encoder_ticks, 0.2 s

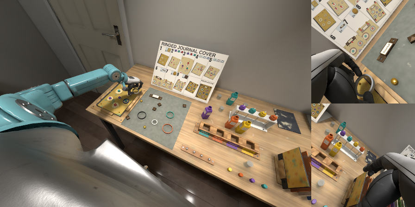R joints 18 53 -3 140 45 -97 39, 400 -304 229, 0 0 -100, 100 0 0, 96, tips 15 -12 123, 21 106 124, 4 106 125. L joints 17 62 -22 90 60 -45 4, 488 446 61, 1 -1 -100, -99 14 -1, 23, tips 17 -20 107, 17 -73 107, 6 -45 63. Torso joints 350. Base. Head 34 51. Camera 117 43 598, 52 35 -78, 56 -83 0
2256,2652,2012,3635,2565,942,2496,96,15,-12,123,21,106,124,4,106,125,2247,2752,1797,3074,2734,1532,2089,23,17,-20,107,17,-73,107,6,-45,63,350,0,0,2048,2435,2628

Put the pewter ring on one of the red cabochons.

2256,2652,2011,3635,2564,941,2496,96,15,-12,123,21,106,124,4,106,125,2207,2786,1815,3020,2833,1581,1990,8,17,-31,103,19,-62,103,6,-45,63,350,0,0,2048,2435,2628
